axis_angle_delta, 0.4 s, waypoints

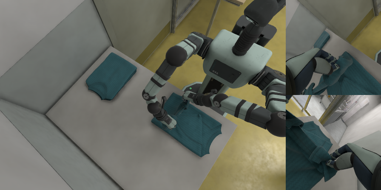R 504 -73 170, -1 1 -100, 0 100 1, 1, tips 14 29 105, 18 43 106, 6 42 105, -11 38 103. L 314 -75 168, -1 0 -100, 0 100 0, 0, tips 15 -34 103, 19 -48 106, 4 -47 105, -10 -42 102. Base. Camera 691 8 1154, -22 -31 -93, -62 78 -11

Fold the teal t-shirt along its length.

right position: 0.0 0.0 0.0; rotation: 1.00 -0.07 0.02 0.1; gripper: 0.0; thumb: 0.3 3.2 -1.6; index: -0.3 -1.8 -0.9; middle: -0.2 -0.9 -0.5; ring: 0.1 -0.4 -0.2
left position: 0.0 0.0 0.0; gripper: 0.0; thumb: 0.1 -2.5 -1.3; index: -0.2 1.8 -0.8; middle: 0.0 0.8 -0.4; ring: 0.0 0.1 0.0
base: 0.0 4.4 0.0
